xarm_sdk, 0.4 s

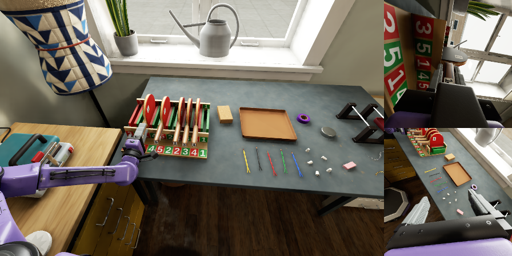R 446 -492 321, 53 60 -60, 85 -33 41, 94. L 576 318 94, 100 9 1, -1 -1 100, 27. Camera 128 16 639, 67 13 -73, 20 -98 0
right.set_servo_cartesian([445.6, -491.8, 320.8, 145.6, -42.9, 93.7])
right.set_gripper_position(850)
left.set_servo_cartesian([576.5, 318.5, 94.1, 89.5, -0.4, 95.3])
left.set_gripper_position(246)

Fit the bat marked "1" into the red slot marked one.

right.set_servo_cartesian([445.6, -492.3, 320.6, 145.6, -42.9, 93.7])
left.set_servo_cartesian([576.8, 318.6, 87.2, 89.9, 0.1, 95.3])
left.set_gripper_position(157)
